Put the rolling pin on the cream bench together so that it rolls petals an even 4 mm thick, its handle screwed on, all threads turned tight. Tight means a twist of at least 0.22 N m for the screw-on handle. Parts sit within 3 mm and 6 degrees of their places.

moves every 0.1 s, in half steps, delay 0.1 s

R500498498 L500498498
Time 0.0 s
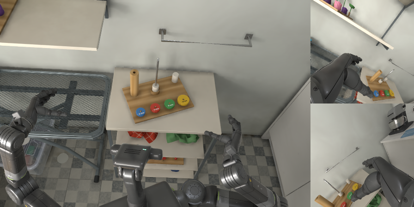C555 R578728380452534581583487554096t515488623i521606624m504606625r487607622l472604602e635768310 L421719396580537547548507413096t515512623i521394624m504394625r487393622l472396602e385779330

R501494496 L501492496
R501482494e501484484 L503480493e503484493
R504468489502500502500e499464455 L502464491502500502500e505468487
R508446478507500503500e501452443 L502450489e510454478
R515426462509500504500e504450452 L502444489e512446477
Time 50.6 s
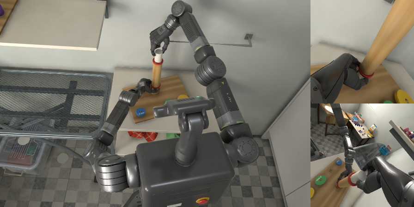C555 R519727477500600500410500456016t515526624i516570625m506544565r491540558l479540553e568697423 L518793476581554523528500404017t515475624i515431626m507455563r490457556l478458551e454778370

R505498495500528500500e576520516
R501498496500530500500t506539483m500501498r499501499l500501499
R499498496500530500500
R499500496500528500500
R500498498500528500500t508539483r500502499l500501500
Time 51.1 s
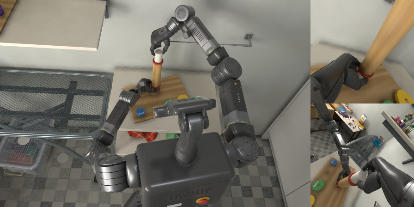C555 R519727476500600500402501479016t513526624i516569625m506545562r490542556l478541551e586702428 L518793476581554523528500404017t515475624i515431626m507455563r490457556l478458551e454778370

R500498498500532500500
R500498498500536500500
R501498496500536500500
R500498498500536500500
R500498498500538500500
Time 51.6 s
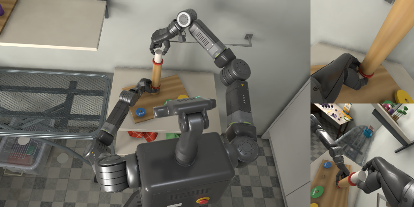C555 R519727476501600500400501507016t514526624i516569625m506545562r490543556l478542551e595704428 L518793476581554523528500404017t515475624i515431626m507455563r490457556l478458551e454778370

R500498498502538500500
R500498498502556500500e534480494
R500498498500582498500
R501498496500600500500
R499498496500608500500
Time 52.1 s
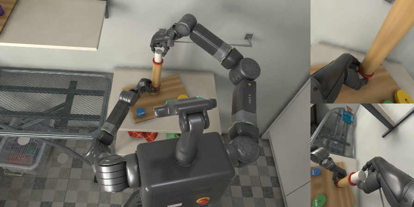C555 R519727477501600500416501554016t515526624i516569625m506545562r490543556l478542551e603701426 L518793476581555523528500404016t515475624i515431626m507455563r490457556l478458551e454777370

R499498498500610500500
R497498497500616500500e446452494
R499498498500618500500
R499498498500620500500
R499498498500616498500e392474489
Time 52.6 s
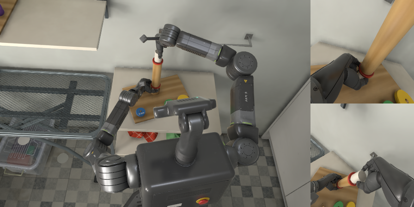C555 R519727476501600499496501600016t515526624i516569625m506545562r490543556l478542551e596690424 L518793476581554523528500404016t515475624i515431626m507455563r490457556l478458551e454778370

R499498498500604498500
R501498496500588498500t505525492i503475492
R501498496500562500500t500504499i500495499
R501498496500536500500t500499500i500501500
Rt500499500i500501500
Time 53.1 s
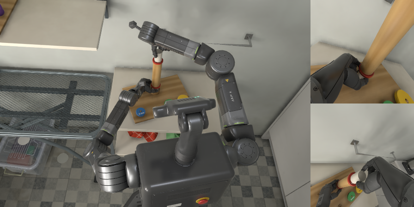C555 R519727477500600500564500577018t514524624i516570625m506545562r490543556l478542551e574687422 L518793476581554523528500404016t515475624i515431626m507455563r490457556l478458551e454778370

R502498498500500500500t501499500i500502500
R500498498500494500500t501499500i500502500
R500498498500492500500t501492500i500507500m500499503r500498502l500499502
R501498496500494500500i499505500m500499506r500499504l501498503
R502498498500482500500t500496500i499502500r500498507l501498505
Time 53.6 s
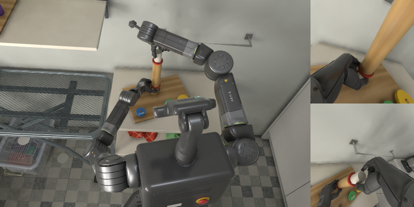C555 R519727477501600499564500577026t515519624i516576625m506544564r490542557l478541552e573688422 L518793476581554523528500404017t515475624i515431626m507455563r490457556l478458551e454778370

R502498499500454500500m500500506
R502498499500424500500t500501500i500499500m500500506r500500504e580498510
R502498499500400500500t500501500m500500505r500500502l500500502
R501496496500386502500r500500502e607516508
R501496496500380502500r500500502l500500502
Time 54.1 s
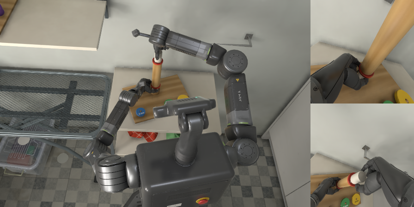C555 R519727477501600500503500600028t515517624i515576625m506544574r490541564l478539558e592689424 L518793476581554523528500404017t515475624i515431626m507455563r490457556l478458551e454778370

R501498496500382502500m500500501r500500502
R500498498500386502500r500499501
R500498500500390502500l501500501e529544509
R500498500500392502500
R500498500500392502500
